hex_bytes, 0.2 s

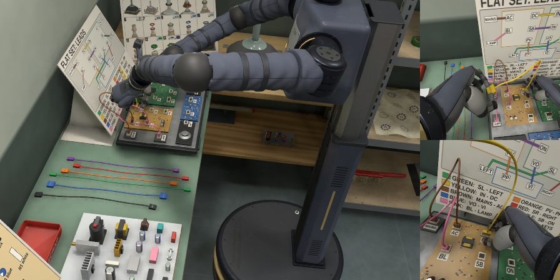R -188 1074 1426, -10 94 -32, -97 -2 24, 12, tips 15 28 124, 15 65 125, 6 44 73, -10 41 64, -22 40 58. L -188 943 1271, 19 84 51, 95 -29 13, 8, tips 18 -32 106, 17 -65 107, 6 -45 62, -10 -43 56, -22 -42 51. Base. Camera 1899, 5 65 76, 100 -7 0

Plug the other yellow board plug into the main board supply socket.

7E480271782B826869E1E80080080080080080080080080080080081480080080080281880982F7FF7D6FFF800800800800800800800800800800800800800800800800800800
